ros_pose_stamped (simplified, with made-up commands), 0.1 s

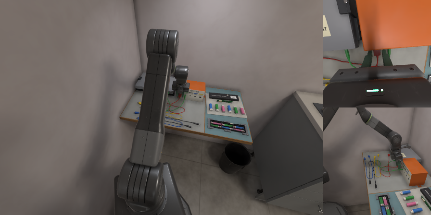R 616 -350 857, 20 -11 -97, -48 -87 0, 29. Camera -90 -23 1516, 67 -18 -72, -26 -97 0
pose: {position: {x: 0.6155, y: -0.3501, z: 0.8570}, orientation: {x: 0.962, y: -0.248, z: 0.113, w: 0.030}}
gripper: {position: 0.0287}

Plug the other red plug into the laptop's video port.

pose: {position: {x: 0.6158, y: -0.3498, z: 0.8598}, orientation: {x: 0.962, y: -0.247, z: 0.112, w: 0.030}}
